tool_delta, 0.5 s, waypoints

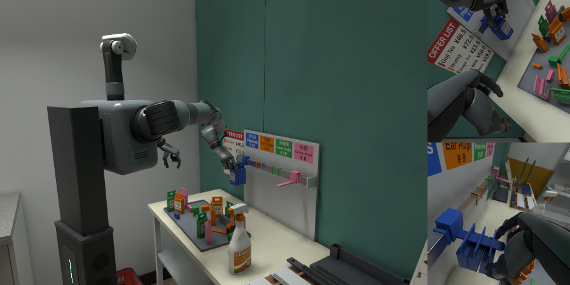R 87 421 1481, 32 93 18, 37 5 -93, 35, tips 17 10 124, 26 78 125, 6 45 63, -13 42 57. L -243 435 1628, 0 98 17, -100 1 -6, 28, tips 17 -16 124, 26 -76 125, 6 -44 75, -13 -40 66. Base. Camera 667, 0 18 98, 100 2 0

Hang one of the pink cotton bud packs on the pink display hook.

R484503474500500500507t500496500i501508500m500499511r500498509 Lt500500500i500500500m500500500r500500500 B500500500
